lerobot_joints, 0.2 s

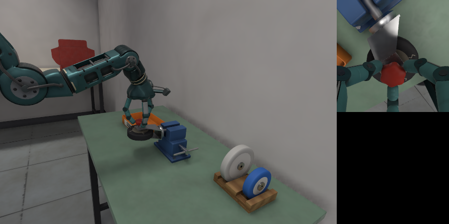R joints -3 23 88 14 -73 160, 567 52 149, 0 0 -100, -92 -40 0, 38, tips 0 -27 153, 24 14 153, -24 14 152. Torso joints 826. Base. Camera 291 -561 446, 51 78 -36, 85 -52 6
{"j1.pos": -3.1, "j2.pos": 22.9, "j3.pos": 87.7, "j4.pos": 13.8, "j5.pos": -72.8, "j6.pos": 159.9, "grip.pos": 26, "thumb_x.pos": 0.0, "thumb_y.pos": -26.9, "thumb_z.pos": 152.5, "index_x.pos": 23.6, "index_y.pos": 13.6, "index_z.pos": 152.6, "middle_x.pos": -23.8, "middle_y.pos": 13.7, "middle_z.pos": 152.3, "t1.pos": 826.2, "forward.pos": 0.0, "left.pos": 0.0, "turn_left.pos": 0.0}

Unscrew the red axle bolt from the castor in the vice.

{"j1.pos": -0.1, "j2.pos": 25.7, "j3.pos": 83.0, "j4.pos": 27.8, "j5.pos": -80.2, "j6.pos": 136.2, "grip.pos": 14, "thumb_x.pos": 0.0, "thumb_y.pos": -16.9, "thumb_z.pos": 148.5, "index_x.pos": 10.6, "index_y.pos": 6.6, "index_z.pos": 146.6, "middle_x.pos": -10.8, "middle_y.pos": 6.7, "middle_z.pos": 147.3, "t1.pos": 826.2, "forward.pos": 0.1, "left.pos": 0.0, "turn_left.pos": 0.0}
